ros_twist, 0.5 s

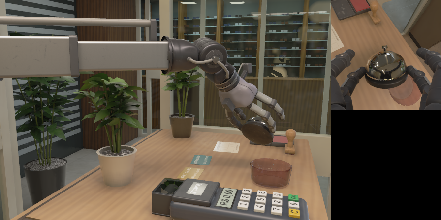R 647 -731 138, 55 -44 -71, -49 -86 15, 103, tips 18 -60 147, 18 59 147, -18 46 149, -18 -45 149. Camera -231 -789 320, 93 34 -17, 34 -94 -1

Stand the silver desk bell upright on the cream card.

twist: {linear: {x: 0.173, y: 0.102, z: 0.064}, angular: {x: -0.18, y: -0.31, z: -0.57}}
gripper: {position: 0.103}
thumb: {thumb_x: 0.000, thumb_y: 0.000, thumb_z: 0.000}
index: {index_x: 0.000, index_y: 0.000, index_z: 0.000}
middle: {middle_x: 0.000, middle_y: 0.000, middle_z: 0.000}
ring: {ring_x: 0.000, ring_y: 0.000, ring_z: 0.000}
